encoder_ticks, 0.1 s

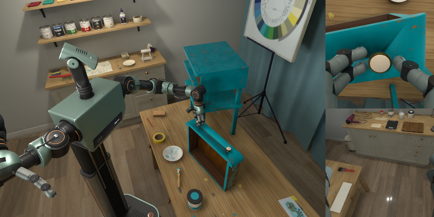R joints 63 101 120 -98 101 -46, 365 -517 861, 77 -39 -50, -47 -88 -4, 126, tips 0 -75 146, 12 74 147, -12 74 147. L joints 6 57 104 60 -103 -33, 429 467 331, 0 0 -100, -71 70 0, 34, tips 0 26 146, 12 -25 146, -12 -25 146. Torso joints 928. Camera 809 -561 1324, -41 67 -62, 88 47 -9
2770,3194,3408,933,3197,1521,126,0,-75,146,12,74,147,-12,74,147,2115,2701,3231,2726,875,1676,34,0,26,146,12,-25,146,-12,-25,146,928

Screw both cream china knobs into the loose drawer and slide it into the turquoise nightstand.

2770,3194,3408,933,3197,1521,126,0,-75,146,12,74,147,-12,74,147,2116,2702,3229,2729,875,1994,34,0,26,146,12,-25,146,-12,-24,146,928
